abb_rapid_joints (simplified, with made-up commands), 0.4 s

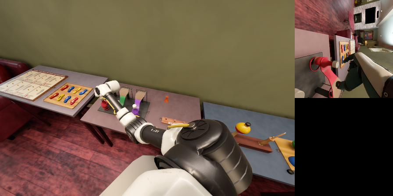R joints 38 -1 70 17 -57 -77, 701 -205 196, 58 -33 -75, 50 87 1, 44, tips 15 9 125, 20 92 126, 7 44 74, -10 40 66, -22 39 60. Torso joints 434. Base. Head -44 46. Camera 53 -60 757, 49 -48 -73, -69 -72 0
MoveAbsJ [38.4,-0.7,69.9,17.1,-57.0,-76.7], v10, fine, tool0;
g_MoveTo 43.6;
Set_thumb [15.1,9.0,124.7];
Set_index [19.6,91.8,126.1];
Set_middle [6.6,43.5,74.1];
Set_ring [-10.1,40.3,66.0];
Set_little [-21.6,39.1,59.7];
Set_torso [433.9];
Set_base [0.0,0.0,0.0];
Set_head [-43.9,46.3];

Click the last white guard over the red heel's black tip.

MoveAbsJ [37.4,-4.1,87.4,11.2,-73.3,-71.6], v300, fine, tool0;
g_MoveTo 40.4;
Set_thumb [15.2,8.8,124.7];
Set_index [15.2,84.3,126.0];
Set_middle [6.6,43.5,74.2];
Set_ring [-10.2,40.4,65.5];
Set_little [-21.4,39.1,59.8];
Set_base [0.2,0.1,0.0];
Set_head [-43.8,46.3];
